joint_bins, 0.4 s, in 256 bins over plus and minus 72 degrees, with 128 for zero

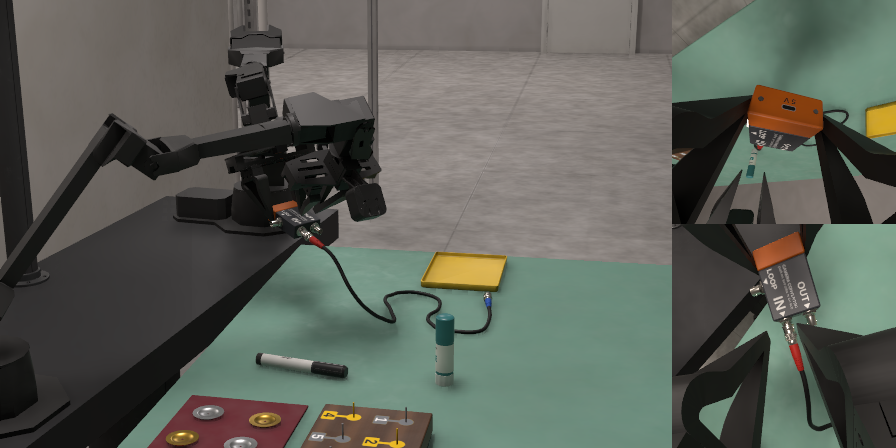R joints 39 39 45 37 105 82, 373 -65 177, -50 35 -79, 59 81 -2, 24. L joints 68 24 68 -14 72 36, 305 -3 154, 31 -16 -94, 55 83 4, 50. Camera 969 -1599 628, -33 90 -28, 94 34 -2

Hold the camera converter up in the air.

128 128 129 128 127 128 93 128 130 125 127 130 129 173
